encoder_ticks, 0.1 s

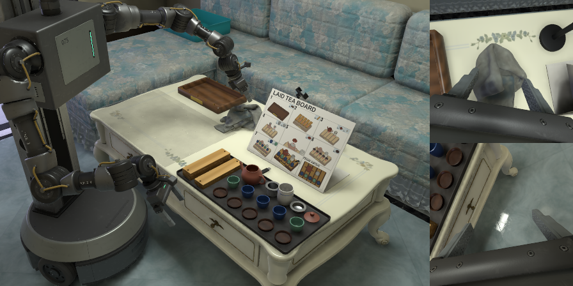R joints 19 16 -17 95 -60 -67 74, 558 -188 547, 47 14 -87, 13 -99 -9, 110. L joints 73 62 -102 70 -42 -18 -45, 573 637 597, 37 27 -89, 63 -78 2, 81. Torso joints 545. Base. Camera 1032 -1146 1505, -28 79 -54, 94 33 0
2263,2228,1856,3130,1365,1286,2895,110,2875,2753,890,2841,1567,1845,1540,81,545,0,0,2048

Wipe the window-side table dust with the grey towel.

2263,2228,1856,3129,1366,1286,2895,110,2866,2748,889,2831,1577,1849,1538,81,545,0,0,2048
